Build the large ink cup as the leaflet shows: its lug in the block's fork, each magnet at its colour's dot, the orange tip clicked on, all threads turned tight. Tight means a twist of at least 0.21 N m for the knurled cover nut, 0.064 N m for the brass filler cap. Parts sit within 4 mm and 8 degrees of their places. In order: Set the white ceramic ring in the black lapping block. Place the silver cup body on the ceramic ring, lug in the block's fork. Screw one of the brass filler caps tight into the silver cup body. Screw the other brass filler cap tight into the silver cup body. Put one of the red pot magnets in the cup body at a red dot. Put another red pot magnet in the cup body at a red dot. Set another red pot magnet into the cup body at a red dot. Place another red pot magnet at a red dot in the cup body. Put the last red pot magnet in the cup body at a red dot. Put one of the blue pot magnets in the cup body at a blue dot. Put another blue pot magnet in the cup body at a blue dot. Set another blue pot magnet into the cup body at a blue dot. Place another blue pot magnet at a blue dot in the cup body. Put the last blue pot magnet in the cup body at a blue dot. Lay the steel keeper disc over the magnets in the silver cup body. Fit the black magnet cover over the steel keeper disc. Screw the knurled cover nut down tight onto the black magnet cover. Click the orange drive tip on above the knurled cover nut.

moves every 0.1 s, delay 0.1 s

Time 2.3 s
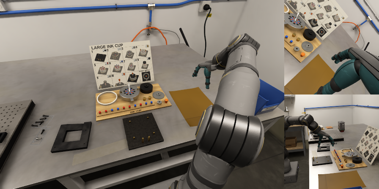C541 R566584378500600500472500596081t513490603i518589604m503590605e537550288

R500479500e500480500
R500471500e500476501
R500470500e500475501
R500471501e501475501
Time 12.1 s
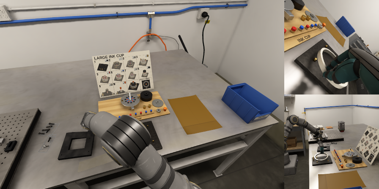C541 R478650352516599505595484527000t516534604i518548606m501544605e492565293

hold
Rt502528485i498476487m503490494
R502499501
R505499503499500500500
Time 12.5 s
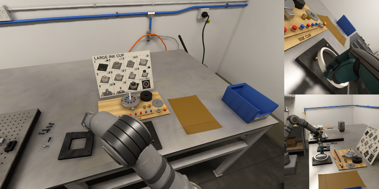C541 R478651352514599504595485528000t516534604i518548606m503544605e492565293

R508499505498500499500
R511500507
R512500507498500499500
R512500506t500528485m498489494
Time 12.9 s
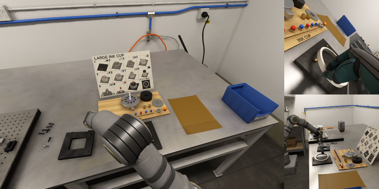C541 R479651353515599503595485528000t516534604i518548606m506545605e492565294

R512500505499500499500
R511500504
R509501503500499498500
R505503502501499496500
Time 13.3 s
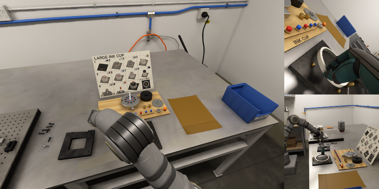C541 R483651355516599501595484528000t515534604i518548606m502545605e493565295

R502506501502500494500
R500509500502500492500t501529485m502491495
R500510500503500491500
R499509500502500491500
